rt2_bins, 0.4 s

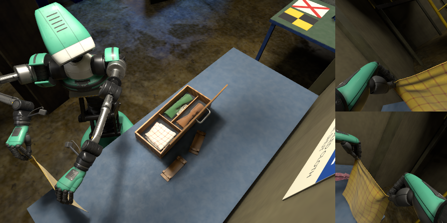R 595 -173 1169, 47 9 -88, 86 -30 43, 0, tips 9 44 124, 18 48 125, 3 54 128, -12 44 121, -28 49 109. L 799 -6 1171, 46 -34 -82, -65 49 -58, 0, tips 16 -44 125, 23 -53 126, 4 -48 126, -13 -47 122, -27 -49 109. Base. Camera 1058 349 2069, -56 11 -82, 16 99 2

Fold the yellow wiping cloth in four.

0 128 128 128 128 128 128 255 128 128 128 128 128 128 128 128 128 128 128 128 128 128 128 128 128 128 128 128 128 255 128 128 128 128 128 128 128 128 128 128 128 128 128 128 128 129 161 118
